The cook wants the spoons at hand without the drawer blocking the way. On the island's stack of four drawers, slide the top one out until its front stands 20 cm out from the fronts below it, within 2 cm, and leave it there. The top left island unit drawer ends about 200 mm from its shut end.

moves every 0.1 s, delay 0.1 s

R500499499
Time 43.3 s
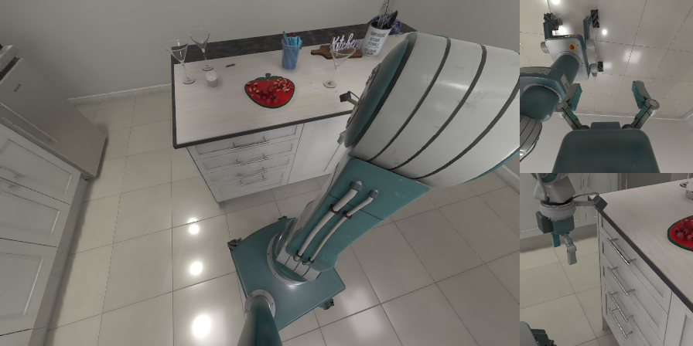C558 R577608349500600499590500543070

B501504500
B502515500
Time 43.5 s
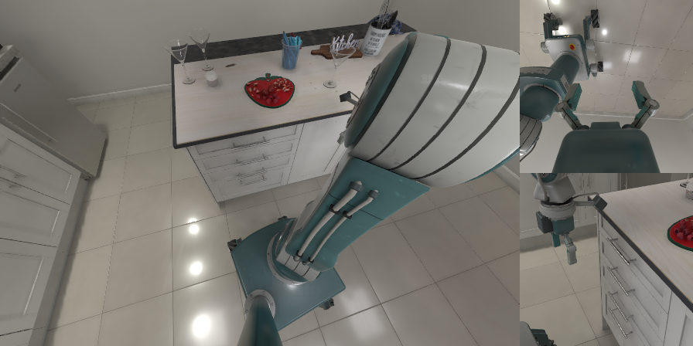C558 R577608349500600499590501543070

B504531500
B507545500
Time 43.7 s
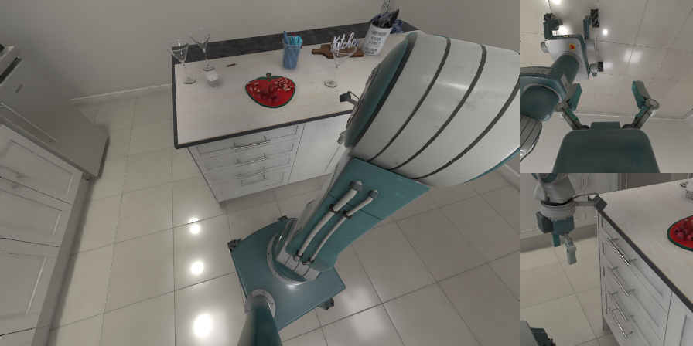C558 R574608348499600499590501543070

B508555500
B509559500
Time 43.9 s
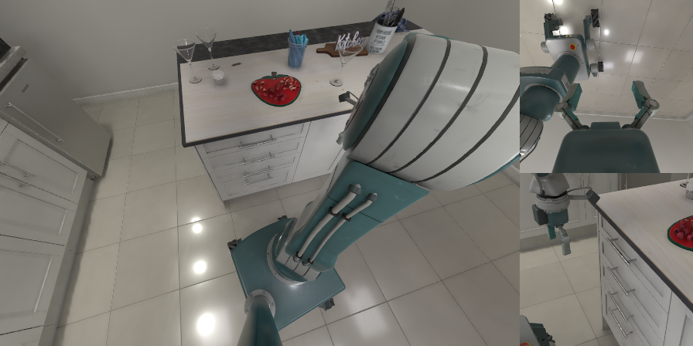C559 R566608346500600499591501542070

B509557500
B508551500
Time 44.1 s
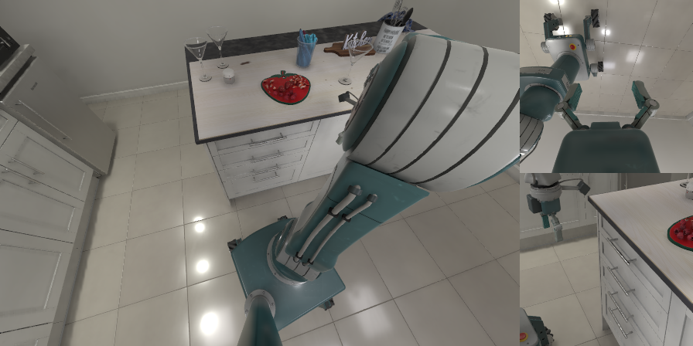C559 R572610348500600499590500544070

B506541500
B504529500
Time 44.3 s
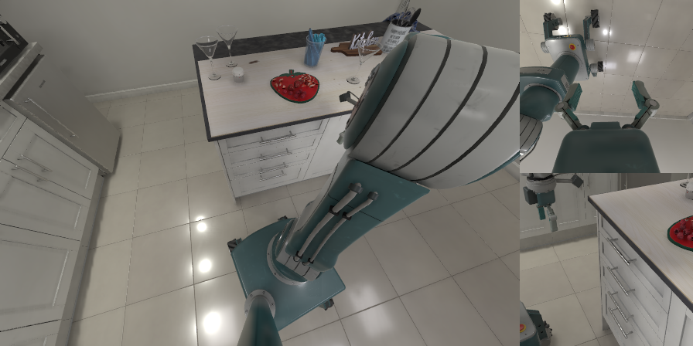C558 R570612348500600500591500542070

B502515500
hold
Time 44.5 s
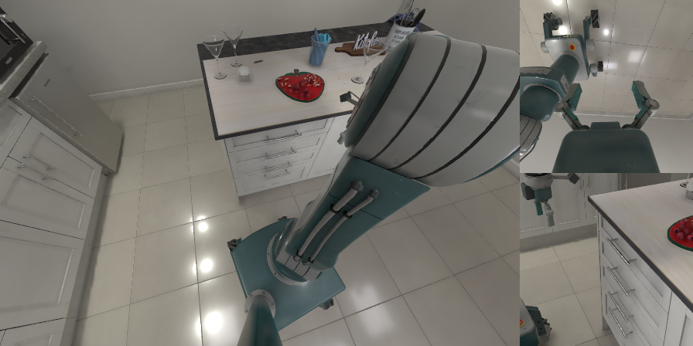C558 R578605348500600500591500541070

hold
hold
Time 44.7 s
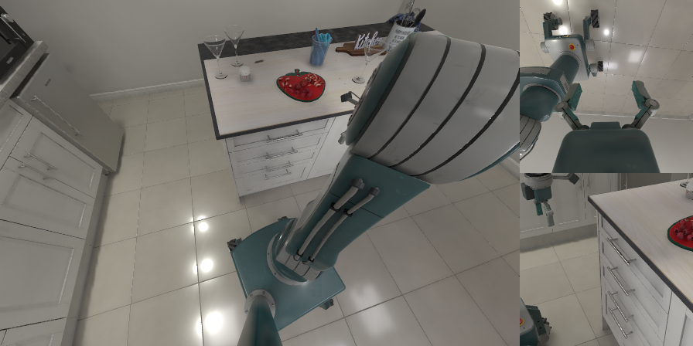C558 R578608352500600499590501543070

hold
hold
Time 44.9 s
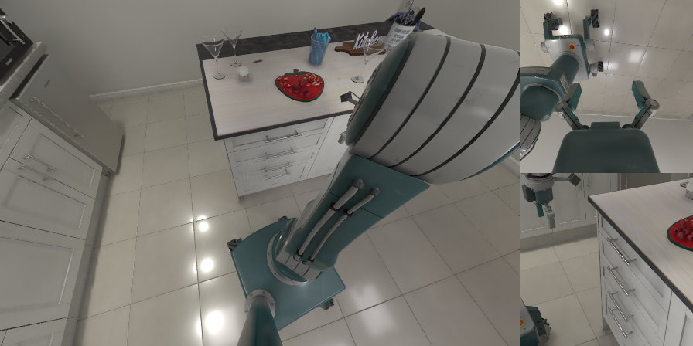C558 R579606349500600499591501541070

hold
hold
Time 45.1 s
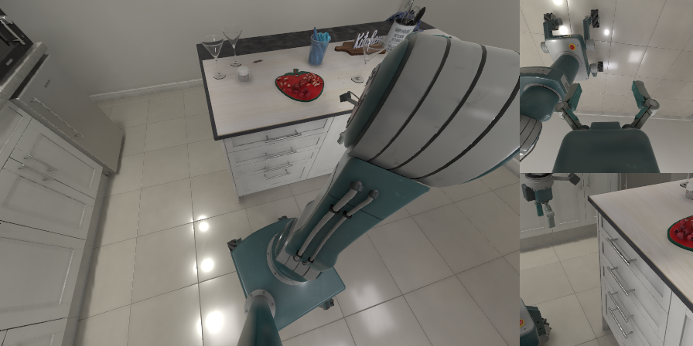C558 R578606348500600499591500541070

hold
hold
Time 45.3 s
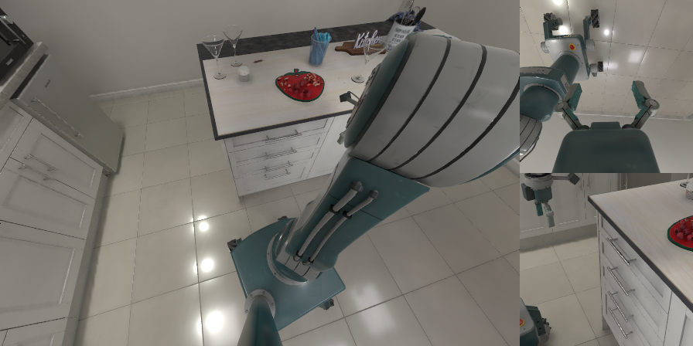C558 R578605348500600499591500541070

R500499500500501501472
R496503504500503503500
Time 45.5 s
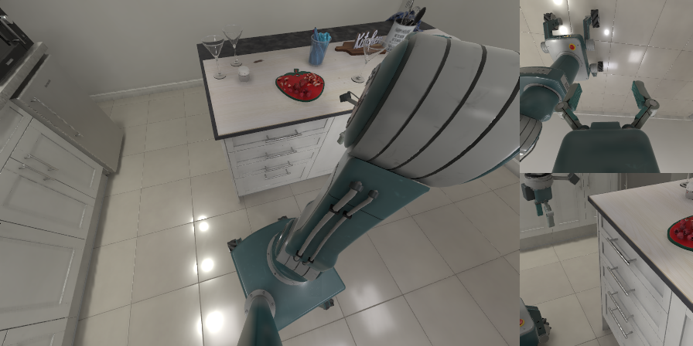C558 R579605349499600499591501541070

R493507508501506506500
R490511512501510509500
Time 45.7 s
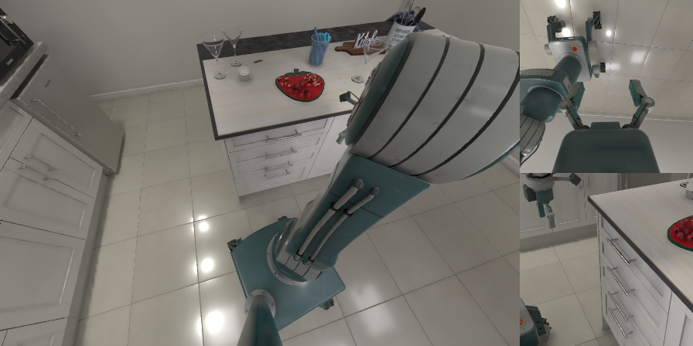C558 R577607350495600500593504537048

R488514514501512512500
R486516516501513513500
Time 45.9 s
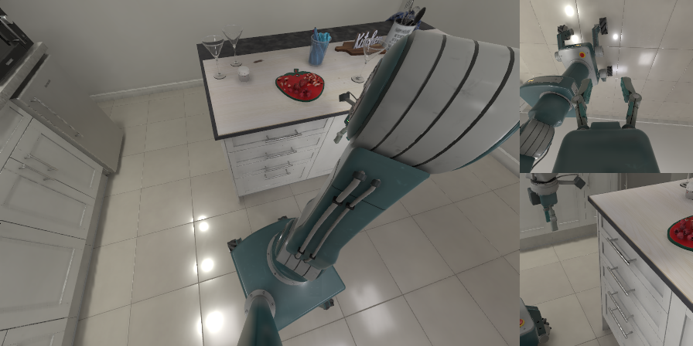C558 R574610354487599501595512529042

R487517515502513513500
R487517515502513513500
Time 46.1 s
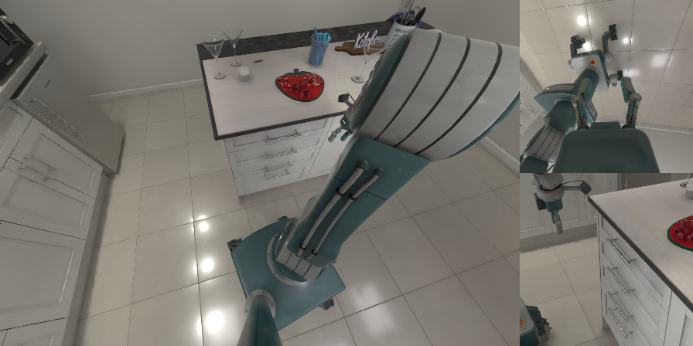C558 R571614357478597504596521520042

R488517514501513513500
R488517514501513513500
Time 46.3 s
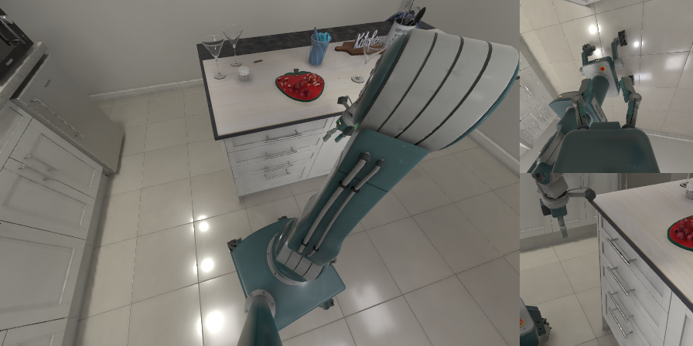C558 R569617360471595507595528513042

R488518514502513513500
R488518514502513512500
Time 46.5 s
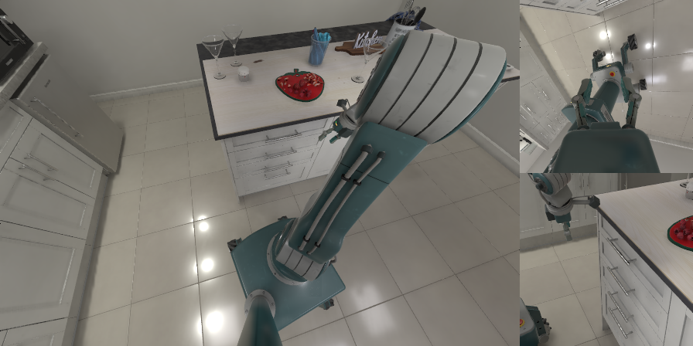C558 R566623364461591512592539502042

R488518513501513512500
R488517513501513513500
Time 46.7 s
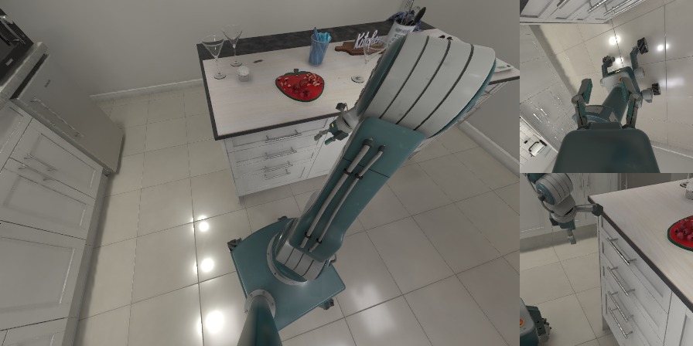C558 R564627367454587517588547493042

R488517513502512513500
R488518514502512513500
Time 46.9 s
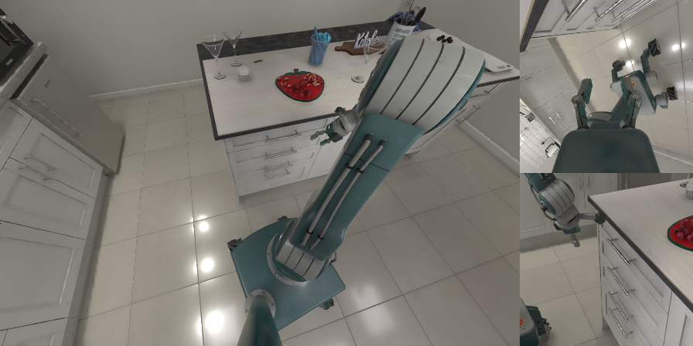C558 R562630370449583521583554488042

R488518514501513513500
R488518513501513512500
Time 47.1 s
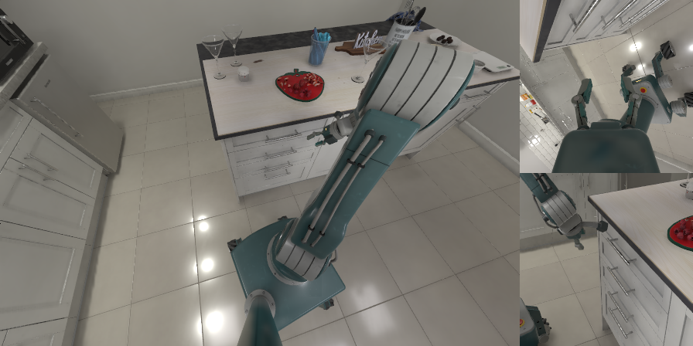C558 R559635374442576529574564479042

R488518513502513512500
R488518513502513513500
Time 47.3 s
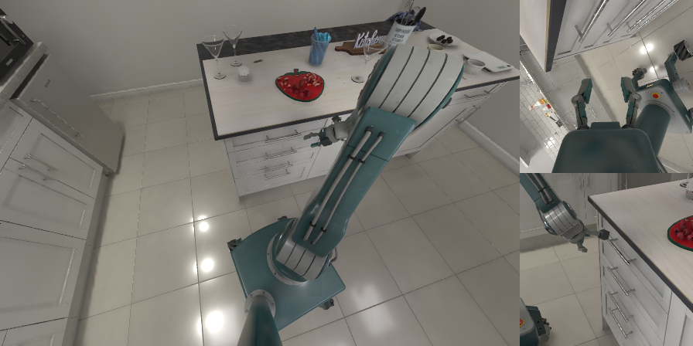C558 R556639377439571535566571474042

R488517513501513513500
R488517513501513512500
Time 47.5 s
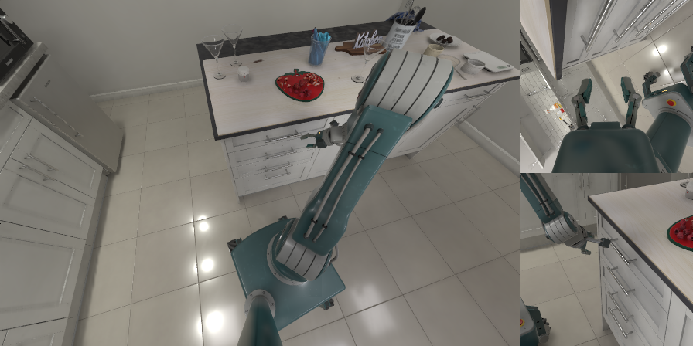C558 R553643380436564542556577468042

R488517513501513512500
R487517514502513513500
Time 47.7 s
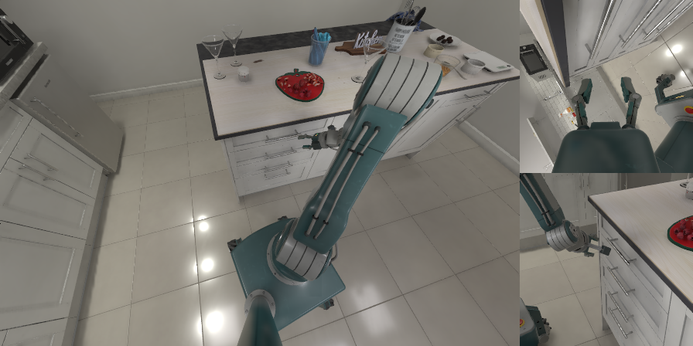C558 R551647384434558549545582464042

R487516514502513513500
R487516514501513512500
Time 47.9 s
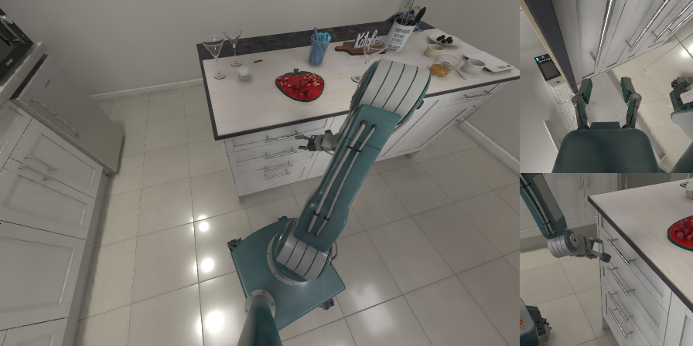C558 R548651387434550556533586462042

R487515514501512512500
R488512512501511510500
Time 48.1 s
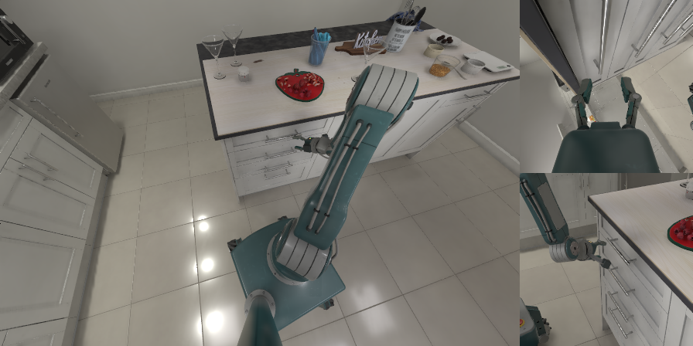C558 R546654390435546561524588460042

R491507510501509508500
R494502505501505505500
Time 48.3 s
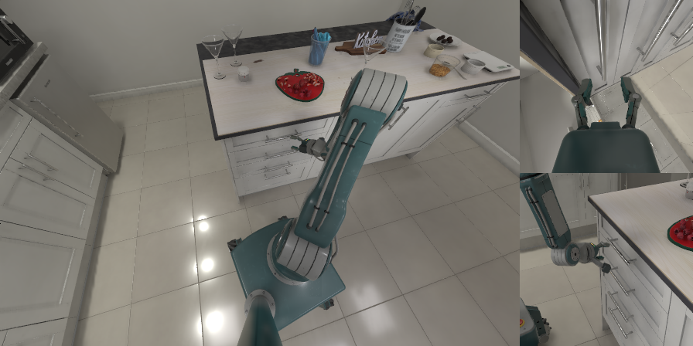C558 R544657393437540567513590459042

hold
hold
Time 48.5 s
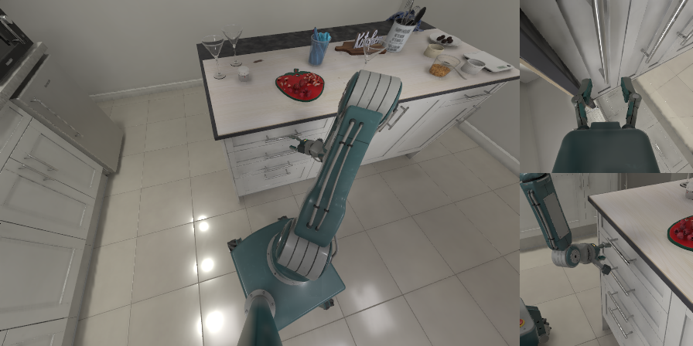C558 R543657394437538568511591459042

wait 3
R499497498
hold
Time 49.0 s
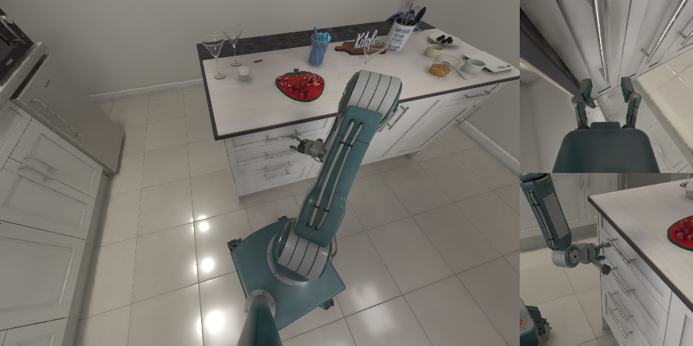C558 R543657393437538568511591459042

hold
R500498499
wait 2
R493502506
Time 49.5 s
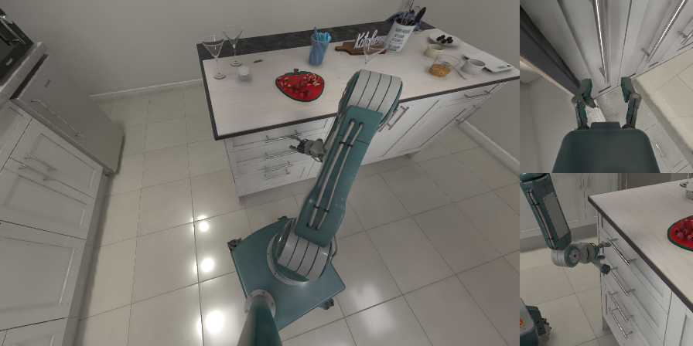C558 R543657393437538568511591459042

R484507515
R479510521
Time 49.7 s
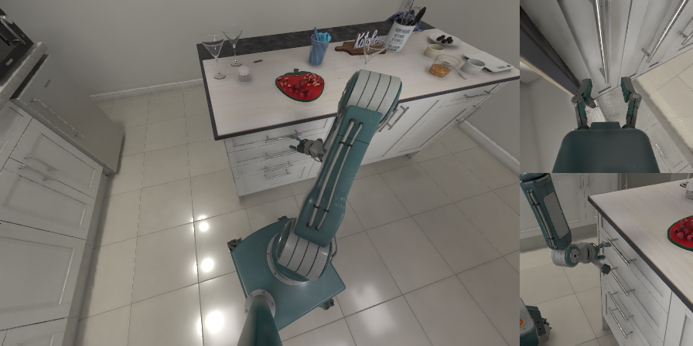C558 R541658395437538568511591459042

R478511522
R481509519
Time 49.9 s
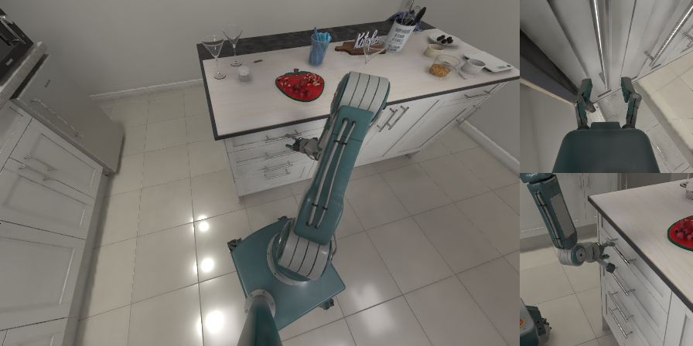C558 R538660399437538568511591459042

R486507513
R491504508
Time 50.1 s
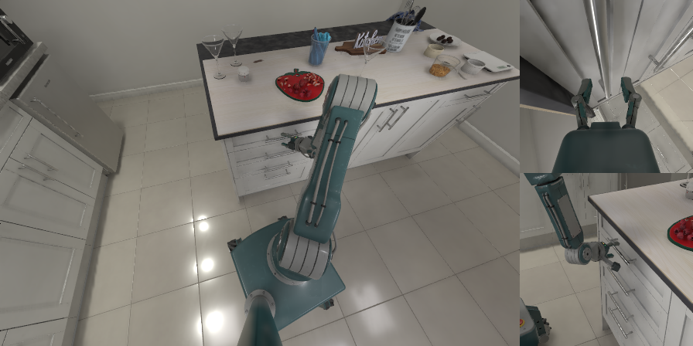C558 R533663405437538568511591459042

R495501504
R498499501
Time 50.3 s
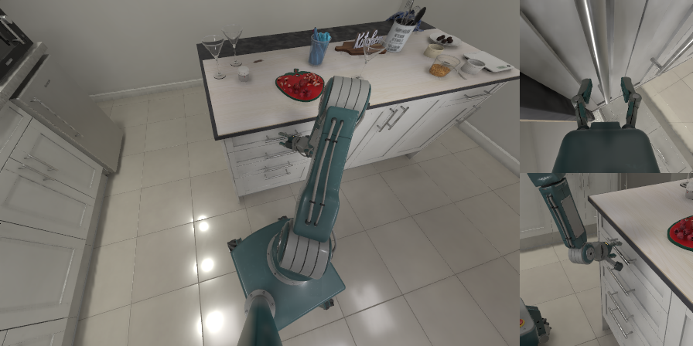C558 R531664406437538568511591459042

hold
R500498499500500500460
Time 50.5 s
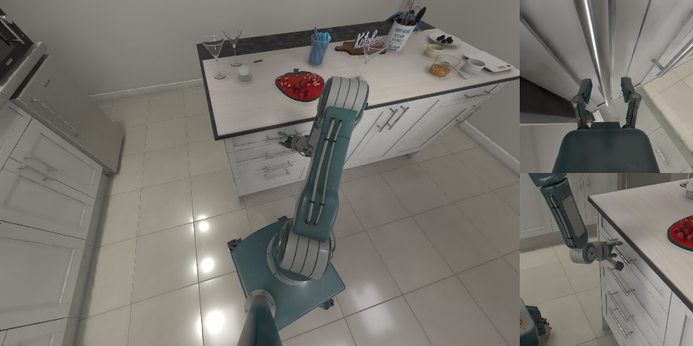C558 R531664407437538568511591459042

R500498499500500500460
R500498499500500500461
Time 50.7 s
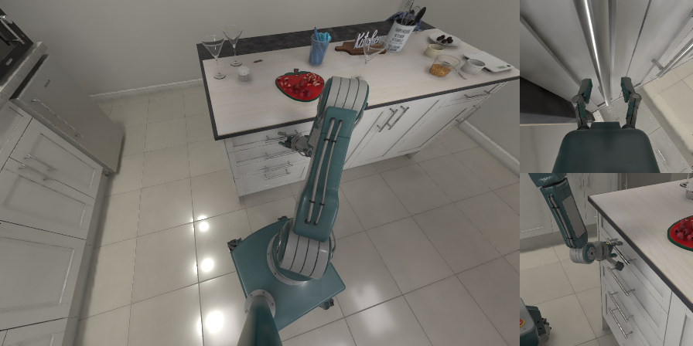C558 R531664407437538568511591459039

hold
hold
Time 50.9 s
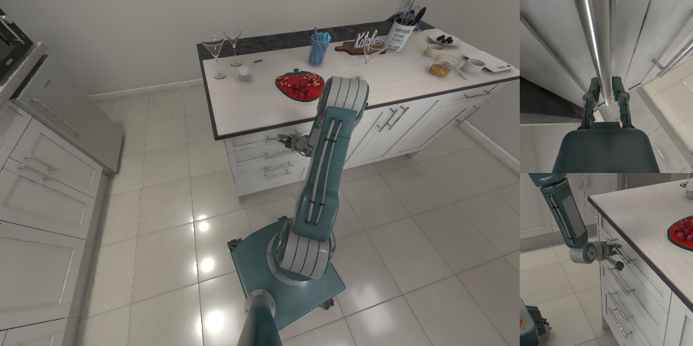C558 R531664407437538568511591459011

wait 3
R500499497
R502499491
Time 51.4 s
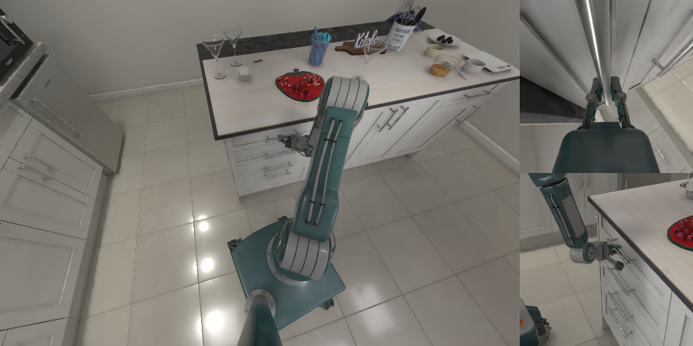C558 R531664407437538568511591459011

R504499482
R507499470
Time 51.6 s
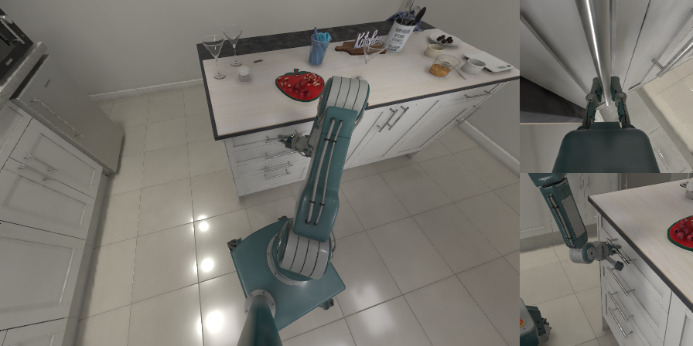C558 R531664406437538568511591459011

R510499459
R512498453
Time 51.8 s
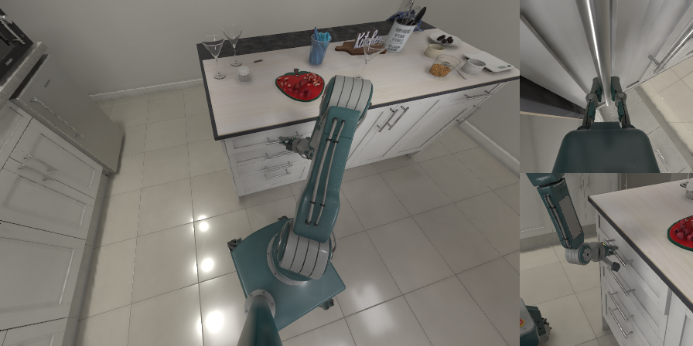C558 R533665395437538568511591460011

R512498452
R512498451
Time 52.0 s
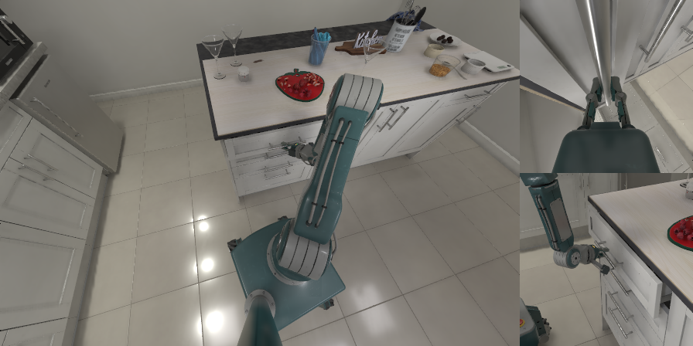C558 R536664389438538568511591459011

R512498451500499500500
R511498453
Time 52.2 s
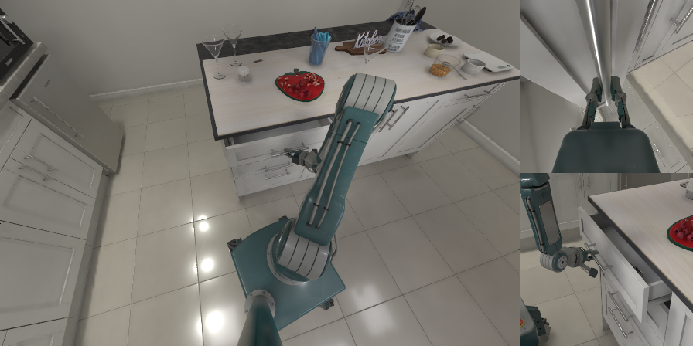C558 R538664379438538568511591459011

R510497457
R508497464
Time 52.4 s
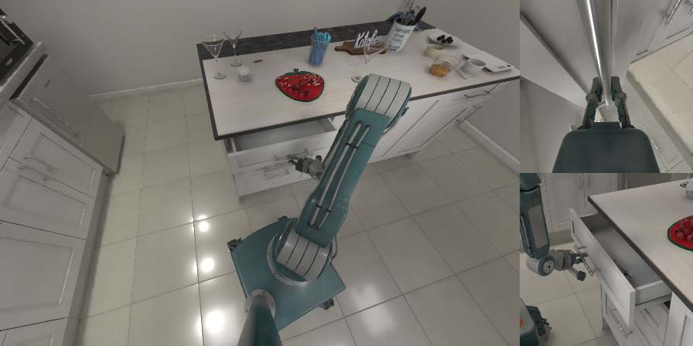C558 R540664371437538568511591460011

R506497471
R504497480
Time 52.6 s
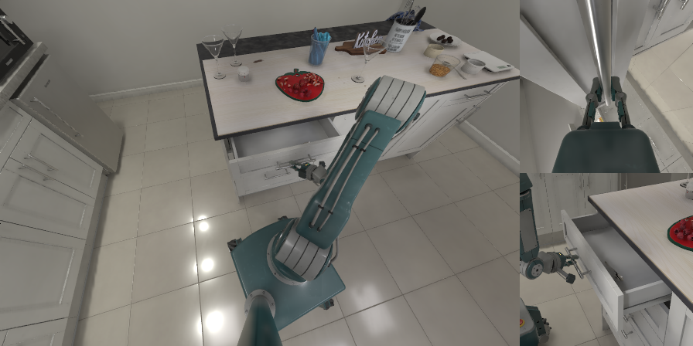C558 R542664363437538568512591459011

R501497488
R500497494
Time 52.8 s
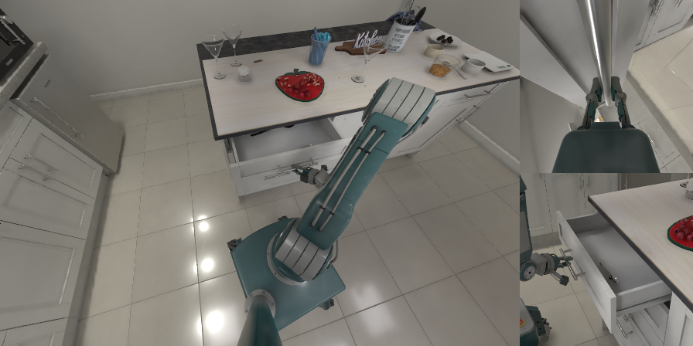C558 R543664359438538568512591459011

R499497497
hold
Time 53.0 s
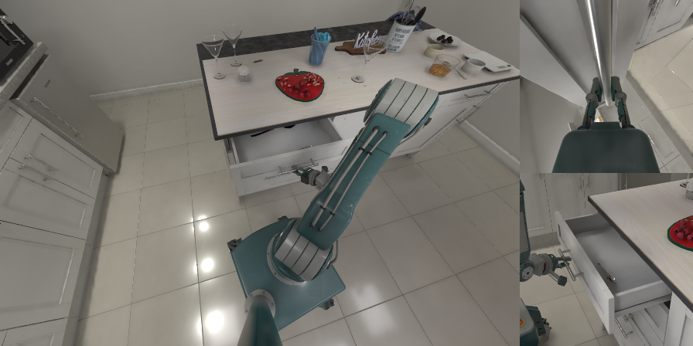C558 R544664358438539568512591459011

hold
R500498499500500500500
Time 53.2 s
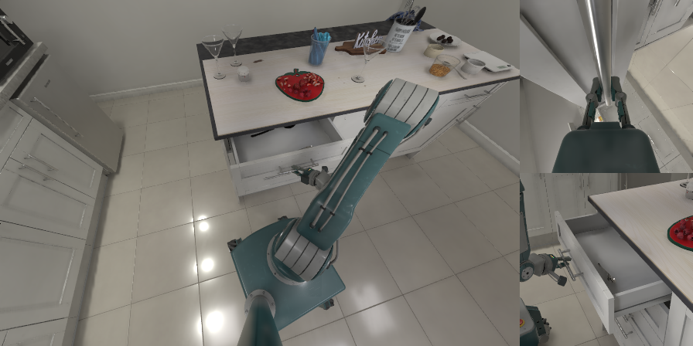C558 R544664358438538568512591459011

hold
hold
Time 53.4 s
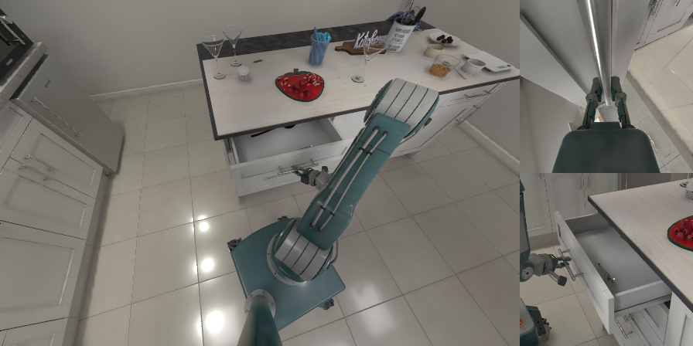C558 R544664358438539568512591459011

hold
R499498499500500500531
